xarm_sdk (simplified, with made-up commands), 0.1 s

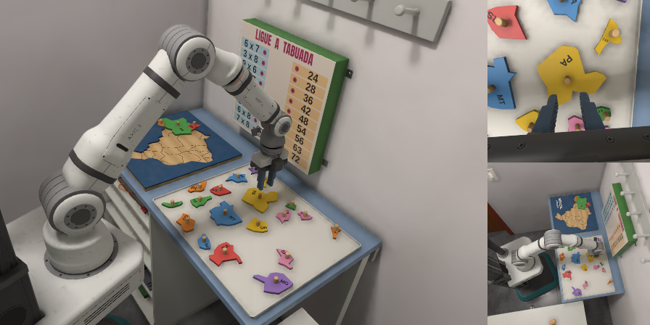R 585 -199 840, 0 0 -100, 95 -32 0, 30. Camera -298 -617 1580, 71 41 -57, 56 -82 10
arm.set_servo_cartesian([584.9, -198.9, 839.8, -179.8, 0.0, 71.0])
arm.set_gripper_position(234)

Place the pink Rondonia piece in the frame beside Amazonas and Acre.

arm.set_servo_cartesian([572.0, -258.4, 830.6, -179.8, 0.0, 73.0])
